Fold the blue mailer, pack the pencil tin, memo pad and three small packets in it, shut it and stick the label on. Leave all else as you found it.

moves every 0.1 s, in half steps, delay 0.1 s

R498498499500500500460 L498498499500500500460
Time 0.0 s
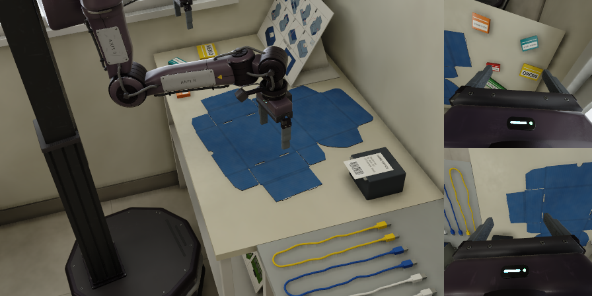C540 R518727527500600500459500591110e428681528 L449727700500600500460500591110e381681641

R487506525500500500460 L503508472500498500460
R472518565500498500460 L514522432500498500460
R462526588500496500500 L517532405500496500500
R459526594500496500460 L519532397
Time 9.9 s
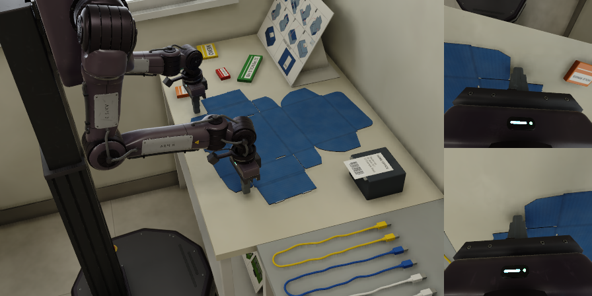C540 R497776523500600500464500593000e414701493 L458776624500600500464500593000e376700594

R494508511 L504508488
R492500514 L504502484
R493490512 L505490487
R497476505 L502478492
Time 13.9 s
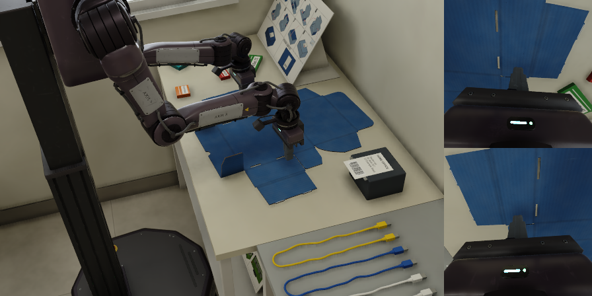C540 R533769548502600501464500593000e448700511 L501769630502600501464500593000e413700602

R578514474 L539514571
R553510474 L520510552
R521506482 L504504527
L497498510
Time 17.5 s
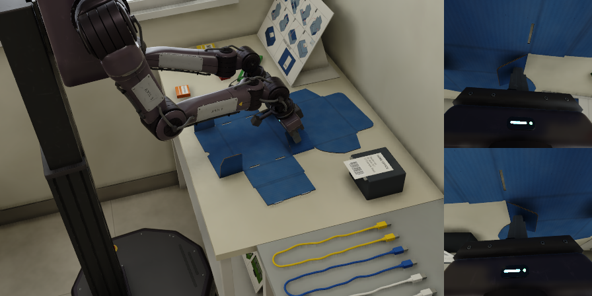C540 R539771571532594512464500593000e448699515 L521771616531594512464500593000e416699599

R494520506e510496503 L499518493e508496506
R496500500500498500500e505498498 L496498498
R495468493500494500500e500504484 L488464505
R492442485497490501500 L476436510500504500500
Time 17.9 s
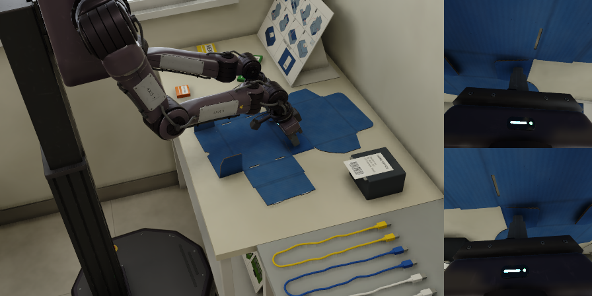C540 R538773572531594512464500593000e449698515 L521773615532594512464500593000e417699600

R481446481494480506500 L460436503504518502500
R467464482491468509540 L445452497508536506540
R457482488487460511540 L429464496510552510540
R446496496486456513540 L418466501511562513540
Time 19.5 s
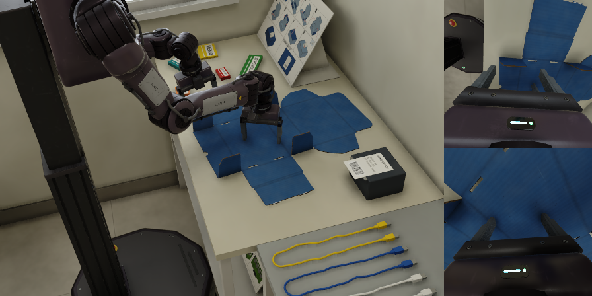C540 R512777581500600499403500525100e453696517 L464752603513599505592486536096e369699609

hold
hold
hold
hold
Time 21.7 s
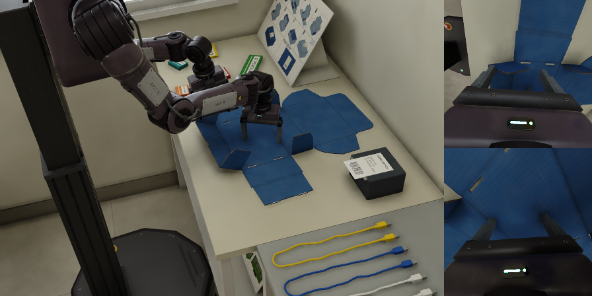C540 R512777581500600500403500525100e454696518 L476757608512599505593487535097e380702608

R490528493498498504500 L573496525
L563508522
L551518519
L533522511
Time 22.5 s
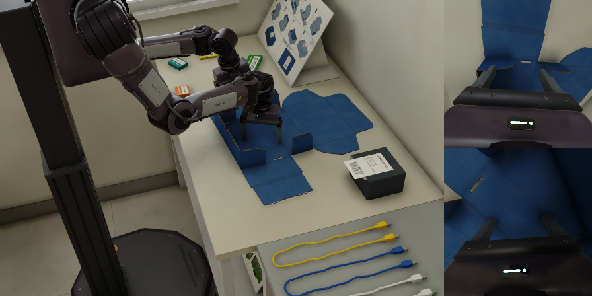C540 R511776581500600499403500525100e453697517 L494757614512599504593487535095e399703608

R478444473516500495500
R473446465518500496500
R474446468518500496500
R469434472523500494500
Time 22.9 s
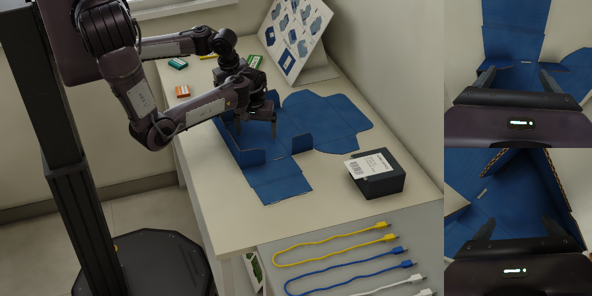C540 R506765575503599511403500525100e441701509 L494757614512599505593487535095e398703608

R459424478526500494500
R435448481516502495500
R420488489503502499500
R442540507486500504500
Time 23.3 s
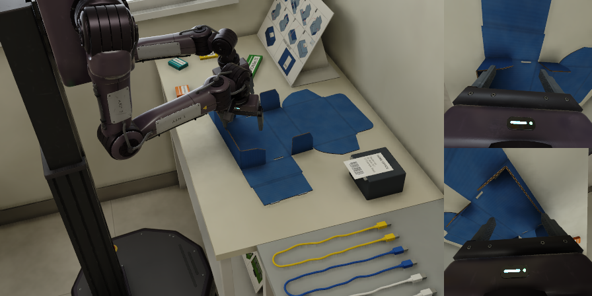C540 R495753571507597525403500525100e422702503 L494757614512599505593487535095e398703608

R478578520473500508500 L494518499501500498500
R508592518467500512500
R521582511469500511500 L496518500
R517558507481500506500
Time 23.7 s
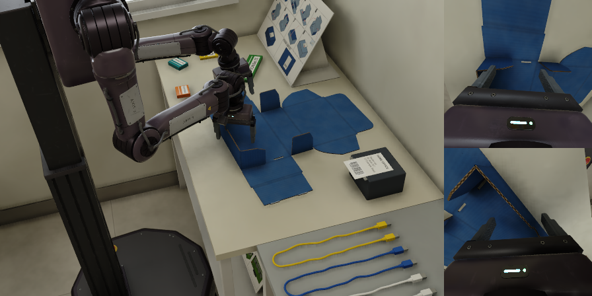C540 R492769574500600505403499525100e432703501 L494757614512599504593488534095e399703608

R508536502
R500530500500500500500
R496528498
R495528497
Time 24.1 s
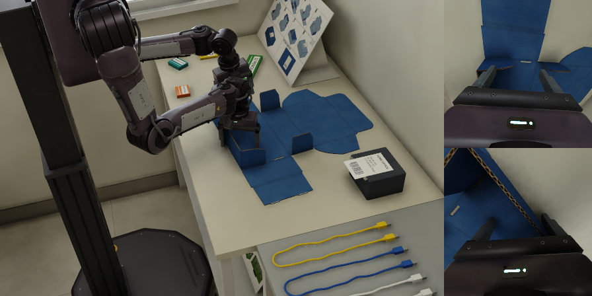C540 R494777575500600499403500525100e440702506 L494757614512599504593487535094e398703608

hold
hold
R496524495
L496514500
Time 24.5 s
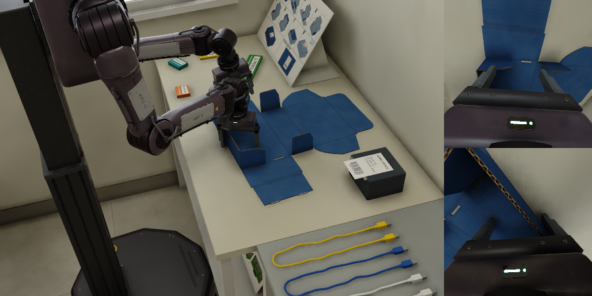C540 R494777575502600499403502525100e441702505 L494757614512599505593487534095e399702608

L505500503
L520484509500500500493
L557478521499500502500
L587484528499502506500
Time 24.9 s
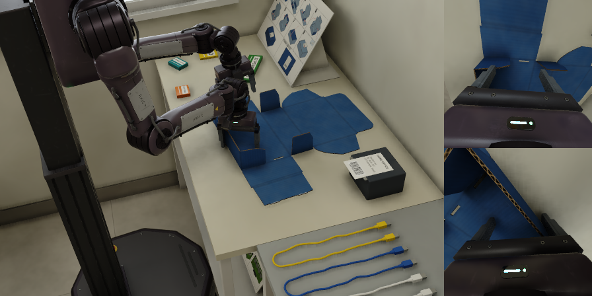C540 R494777575502600499403502525100e441702505 L497755615511599504593488534096e401702607

L600492533497502510500
L597498531495502509500
L571512524496500507500
L543530514499500506500
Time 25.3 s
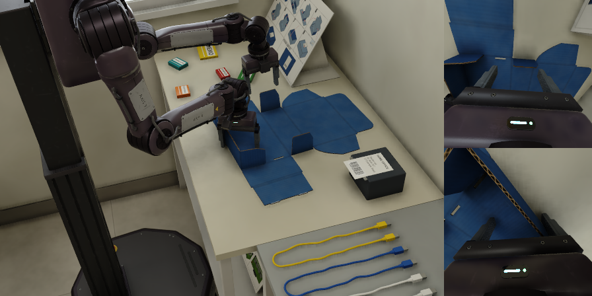C540 R494777575502600499403502525100e441702505 L517754622504600501594495533088e425696611

L518564505499502506500
L504588502498502504500
L497580501499500502500
L496552500
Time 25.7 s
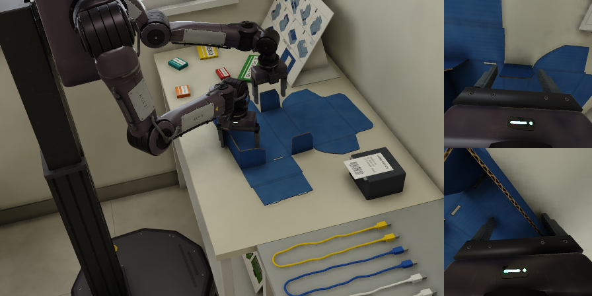C540 R494777575502600499403502525100e441702504 L521768623500600500594500533088e435689615

L484502496
L468458492
L457444491
L447452489498500504500
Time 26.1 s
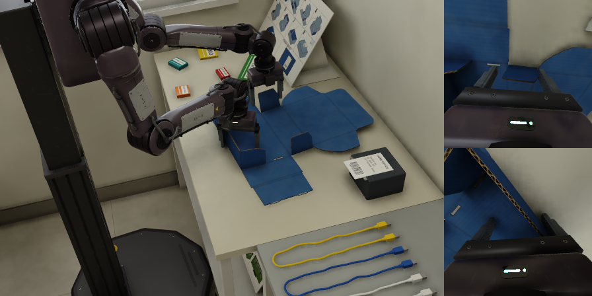C540 R494777575502600499403502525100e441702504 L517765622501600500594499533089e432691615

L436466484
L425476478
L423490474
L427504475
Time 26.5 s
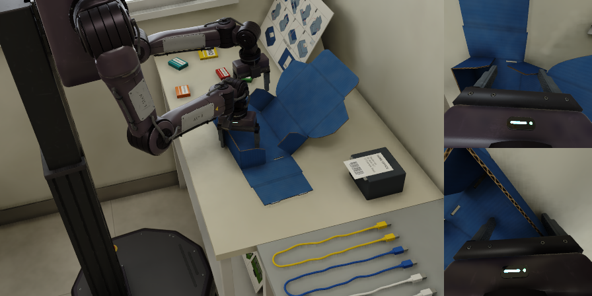C540 R494777575502600499403502525100e441702505 L505756619502600500594498533089e419698609

L438516476498500508500
L449524477
L465534486
L480540494
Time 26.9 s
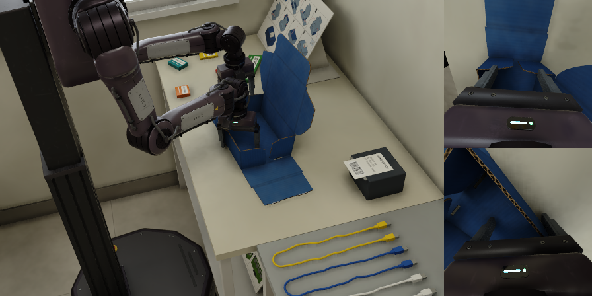C540 R494777575502600499403502525100e441702505 L493757614501600500594499533087e407702604

L489536499
R495524497 L493534501
hold
hold
R495500497
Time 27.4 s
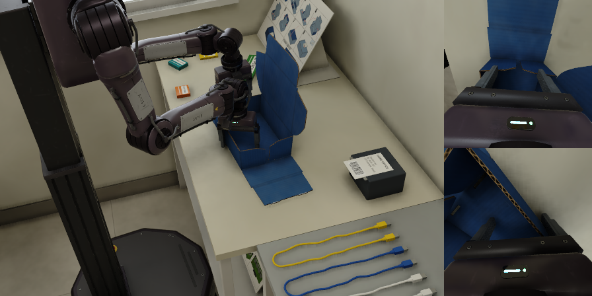C540 R494777575502600499403502525100e441702505 L492758614502600500594498533086e405702604

R495480497
R500476500
hold
R501496503e488500509 L493534501498500508497
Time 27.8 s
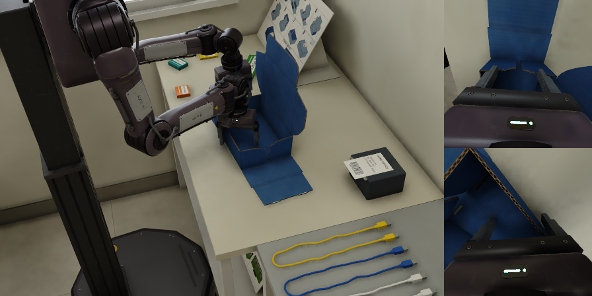C540 R493774574500600499403500525100e440702505 L492758614502600500594498533086e405702604

R501460503 L491534500
R502416501 L489534499
R507408490500506500500
R515424476500512500476
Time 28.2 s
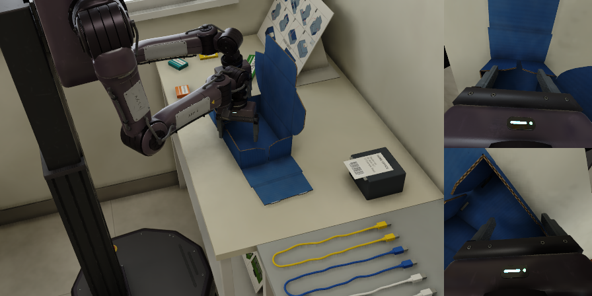C540 R493764574499600500403499525100e437702505 L492758614501600500594499533082e405702604

R527450458497520501500
R538472441497528501500
R549488422500534500500e501500473
R555494409500538500500
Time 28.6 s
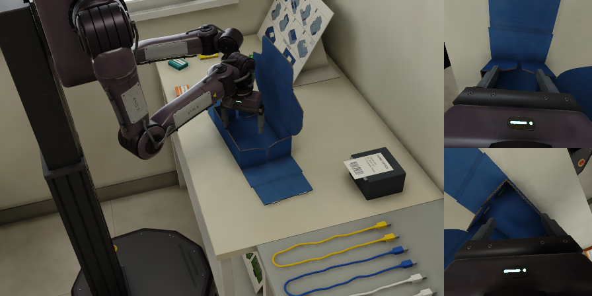C540 R499752566499600500408499539097e436703503 L492758614501600500594500533082e405702604

R558500404498540499500
R558510400498540499500
R554518400498540499500
R550524402498540499500
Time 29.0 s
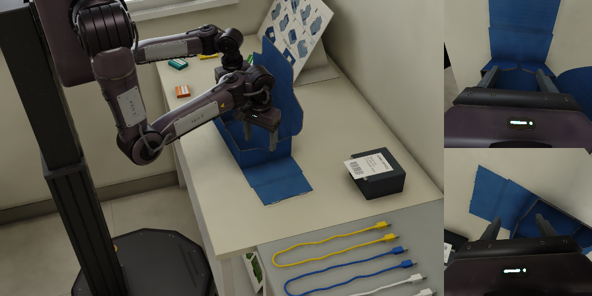C540 R511752544499600500424499565076e435703498 L492758614500600500594500533082e405702604

R549528401499540497500
R549530401499540497500
R549532401498540499500
R548532403498540499500
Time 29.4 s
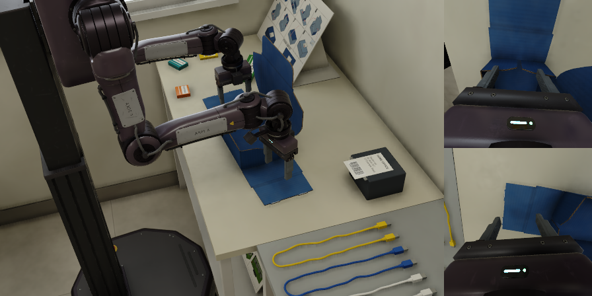C540 R521758522500600501447499585076e436703498 L492758614500600500594500533082e405702604

R540536417498528499500
R531542437498514499500
R519542465
R507534488
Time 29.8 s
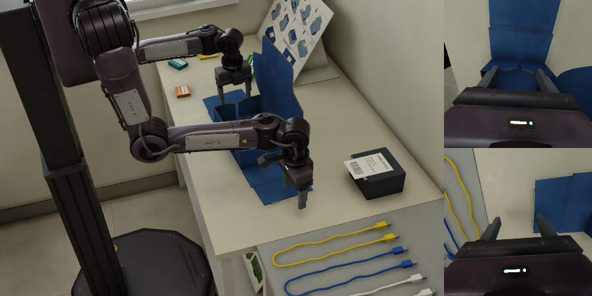C540 R530766504500600500466499594076e442702499 L492758614500600500594500533082e405702604

R503520499
hold
hold
hold
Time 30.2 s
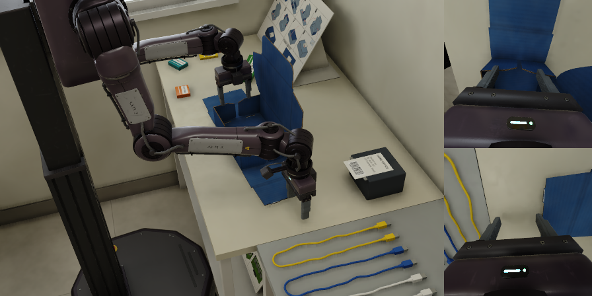C540 R531771501500600500466500594076e443702500 L492758614500600500594500533082e405702604

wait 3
R502502505
hold
R501500503
hold
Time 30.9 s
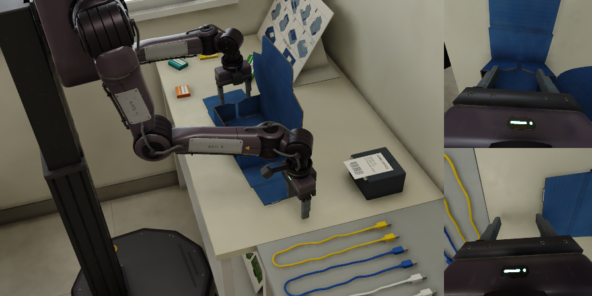C540 R532771502500600500466500594076e443702500 L492758614500600500594500533082e405702604

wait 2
Re498502492
hold
Re498502487
hold
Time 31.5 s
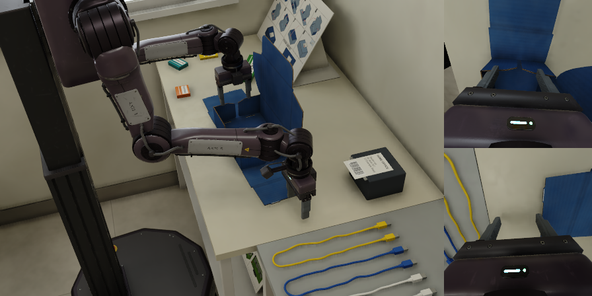C540 R532771502500600500466500594076e443702499 L492758614500600500594500533082e405702604

Re500500487
R502512505
R499530506
R499532511
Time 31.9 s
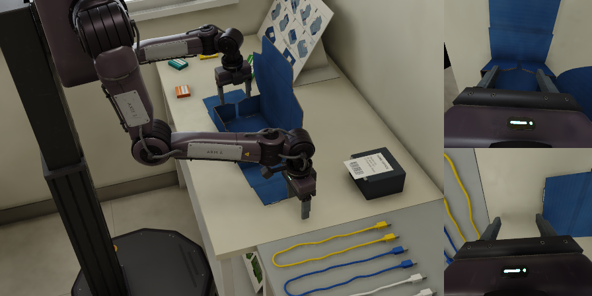C540 R531772502500600500466500594076e443702496 L492758614500600500594500533082e405702604

R498524512
R497512514
R495504518
R494502515
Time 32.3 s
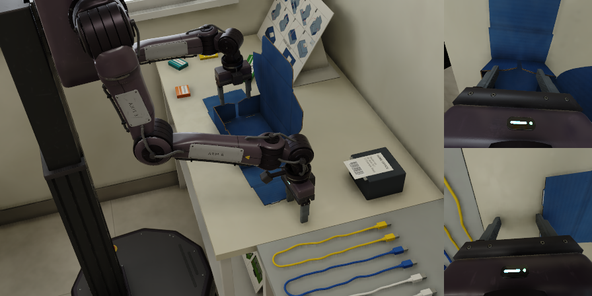C540 R531777504500600500467500594076e444702497 L492758614500600500594500533082e405702604

R497498510
R498492508500500500500
R498482508
R496472512
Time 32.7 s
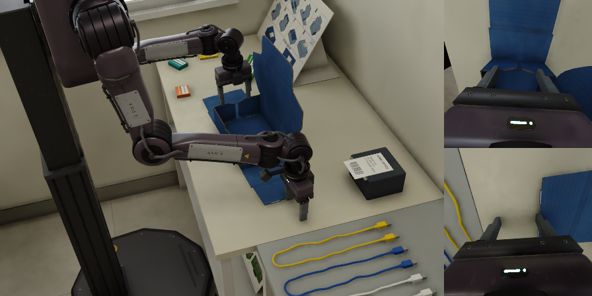C540 R531777505500600500467501594075e443702497 L492758614500600500594500533082e405702604

R494464515
R492456523
R490452531
R485452544
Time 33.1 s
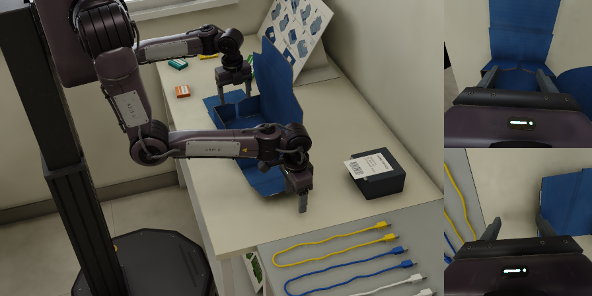C540 R530769506501600499467501594075e441702497 L492758614500600500594500533082e405702604

R483456552
R494478520
R514506466
R520538445
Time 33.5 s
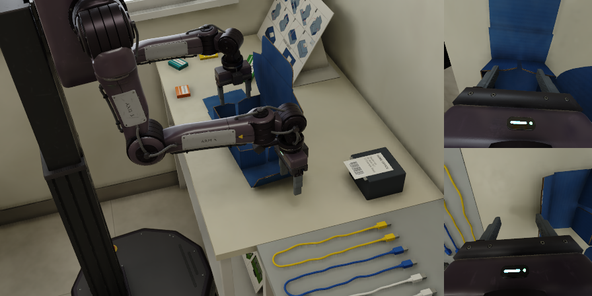C540 R528760513501600500467501594075e439703498 L492758614500600500594500533082e405702604

R516566457
R510570478
R501558498
R495536513
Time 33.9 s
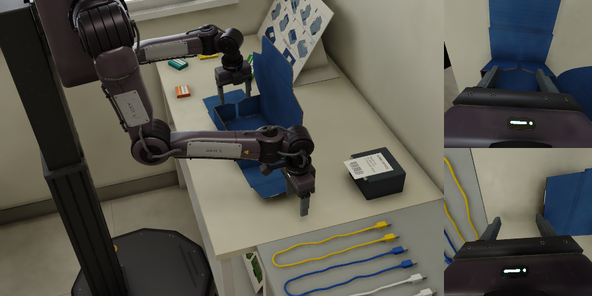C540 R531772503500600500467500594076e443702497 L492758614500600500594500533082e405702604

R492512523
R492488528501500494500
R491470529504500488500
R485464540507500483500
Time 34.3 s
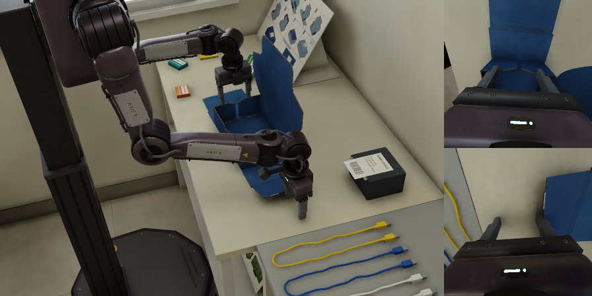C540 R530775506502600500467501594075e441702497 L492758614500600500594500533082e405702604

R481468551509500480500
R474478565507498479500
R468484580508498477500
R468476580512498477500
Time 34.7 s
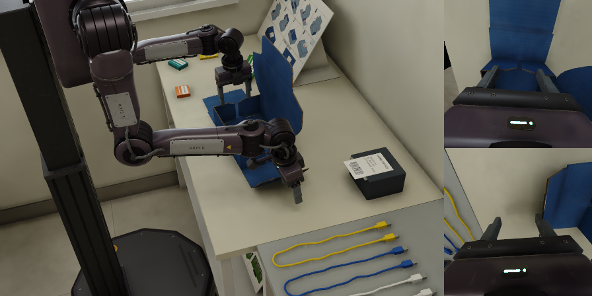C540 R528766514518598506468500595074e430703498 L492758614500600500594500533082e405702604

R470460568516496479500
R478446566518492480500
R476450574519492485500e455490517
R473466583520492493500e476494503
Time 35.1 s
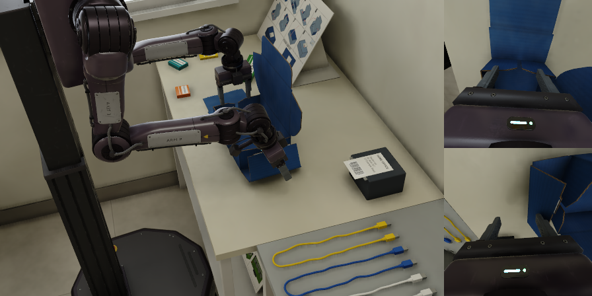C540 R522757530533593519465494594075e416701502 L492758614500600500595500533082e405702604

R473480588518490501500e493498496
R474498582512492504500e503500495
R476514569507496504500e506502494
R481524556
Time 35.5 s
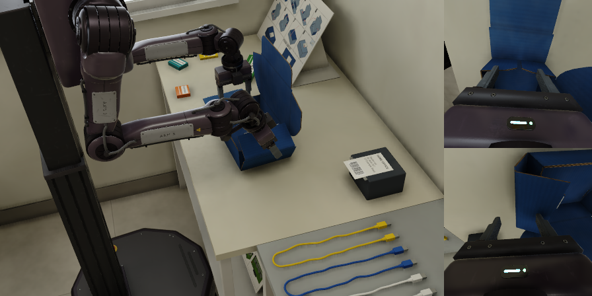C540 R517753547534589531460483590076e414701501 L492758614500600500595500533082e405702604

R486528543502498501500
R493520526
R497510510
hold
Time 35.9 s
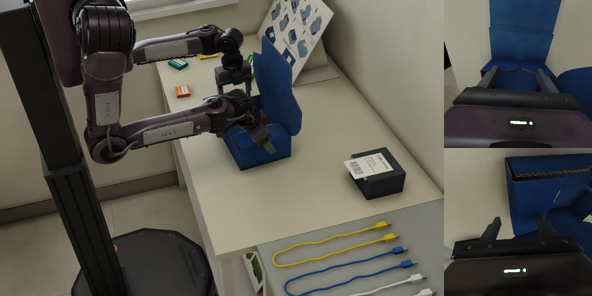C540 R513757557532588534459481589076e415701499 L492758614500600500595500533082e405702604

hold
R492504511496504500474
R486508522492506498472
R493512517488506496500
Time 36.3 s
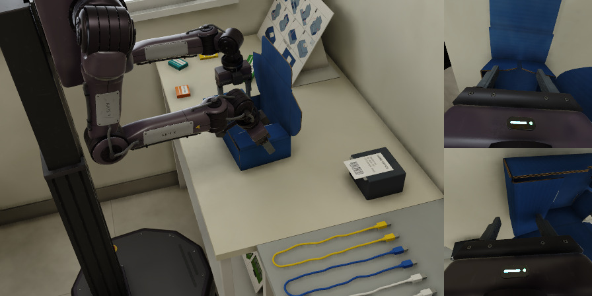C540 R513757558533589532460482590076e415701498 L492758614500600500595500533082e405702604

R502516508484508496500
R509528505480510494474
R512538502479510493480
R513540500487506495500
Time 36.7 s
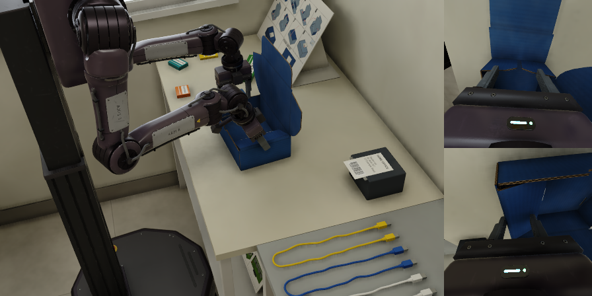C540 R512761560538590520466493594047e424702490 L492758614500600500594500533082e405702604

R512538502496502500490
R514530499500500500485
R514522499503498499490
R515522497505498491489
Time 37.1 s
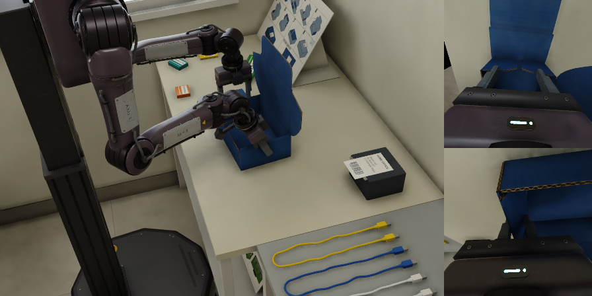C540 R515767558541591513469501595025e430703490 L492758614500600500594500533082e405702604

R518524496504500484490
R511520497504500488492
R508512498
hold
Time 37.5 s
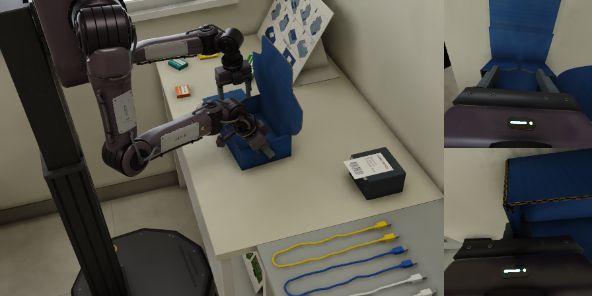C540 R517770557547587517467500595010e428702488 L492758614500600500594500533082e405702604

R504512500498502499500
R503522499498502499497
R500534496499502502506
R498546492499502502500
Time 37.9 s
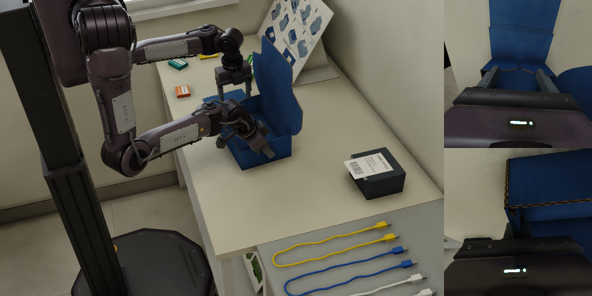C540 R517770557548586517468500595009e428702488 L492758614500600500594500533082e405702604

R494554490
R492548489
hold
R494542490
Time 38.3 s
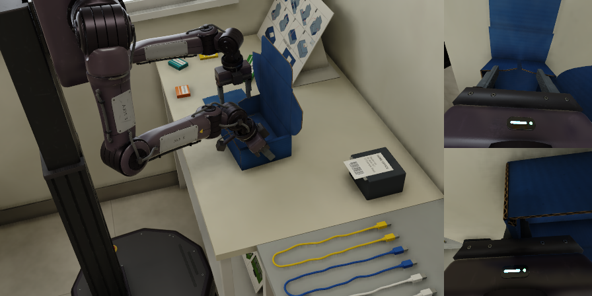C540 R517772557548586517468500595009e428702488 L492758614500600499594500533082e406702604

hold
hold
hold
hold
L497524489
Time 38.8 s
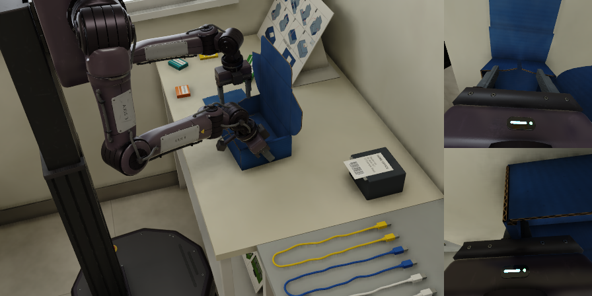C540 R517773556546587516468499595009e429702489 L492758614500600499594500533082e406702604

L501516480
L502494483
L499472493
L498458508
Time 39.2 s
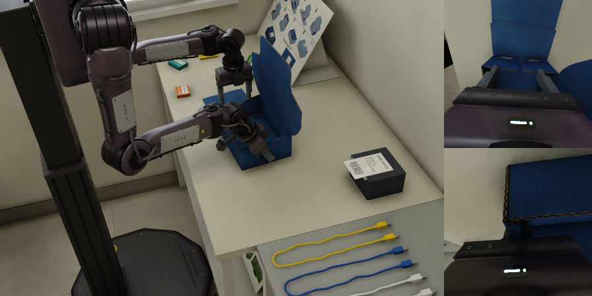C540 R517773556546587516468500595009e428703488 L492757611499600499594502533083e406702603

L491462525500498500493
L480476550500482500500
L473490572502462501500e478502507
L469498583502442501500
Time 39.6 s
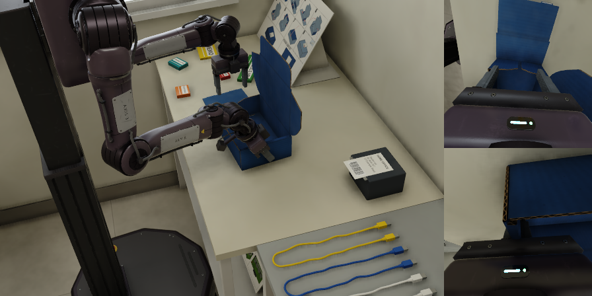C540 R517773556546587516468499595009e428703489 L489750620499600499591501542083e405702599

L469502583502428501500
L470512581502422501500
L474520582502422501500
L477528581503424499500
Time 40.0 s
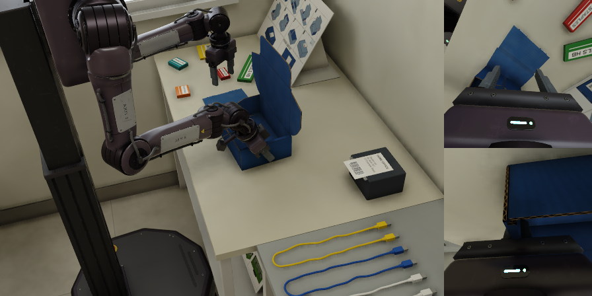C540 R517773556546587516468499595009e428702489 L482751638499600499556501583076e401702602

L481534578503424499500
L482540576500422500500
L484542576502424501500
L485546567503436499500
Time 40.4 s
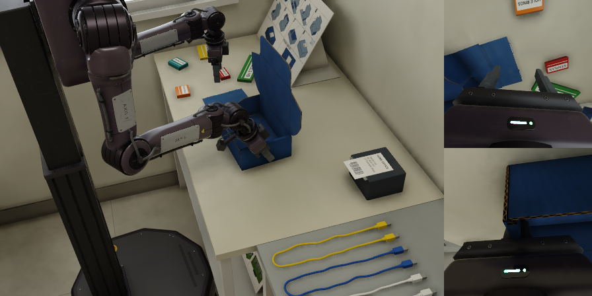C540 R517773556546587516468500595009e428702489 L477759656500600499499501600076e401702607

L487552554503448499500
L494548533503470499500
L499536511
L500520500
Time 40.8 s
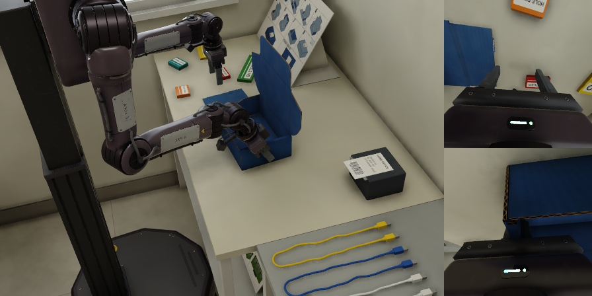C540 R517773556546588516468500595009e428702489 L475770666500600500468500595076e404702611

hold
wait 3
L504500497
L505502496
hold
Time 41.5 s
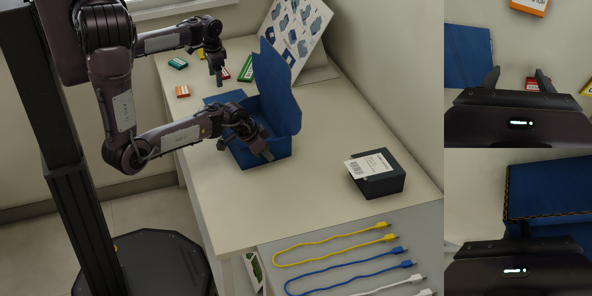C540 R517773556546588516468500595009e428702489 L475771666500600500468500595076e404702611

hold
hold
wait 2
Le497500510
hold
